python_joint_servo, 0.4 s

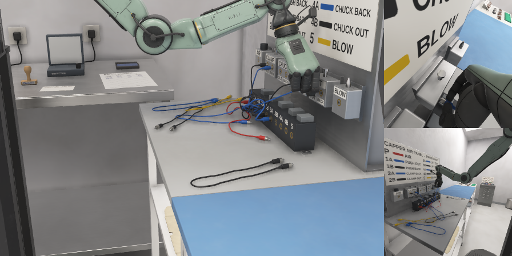R joints 9 37 75 -17 -95 77, 750 -143 157, 19 31 -93, 9 -95 -30, 0, tips 23 42 129, 25 66 131, 8 54 75, -14 52 68. Torso joints 764. Base. Camera 219 -1326 477, 17 93 -32, 98 -18 -1
arm.servo_j([0.162, 0.637, 1.304, -0.293, -1.663, 1.346])
arm.gripper.move(0.000)
arm.move_thumb(0.023, 0.042, 0.129)
arm.move_index(0.025, 0.066, 0.131)
arm.move_middle(0.008, 0.054, 0.075)
arm.move_ring(-0.014, 0.052, 0.068)
torso.move(0.764)
base.move(0.000, 0.000, 0.000)

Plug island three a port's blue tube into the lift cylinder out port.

arm.servo_j([0.161, 0.663, 1.261, -0.292, -1.646, 1.352])
arm.move_thumb(0.026, 0.063, 0.118)
arm.move_index(0.030, 0.046, 0.115)
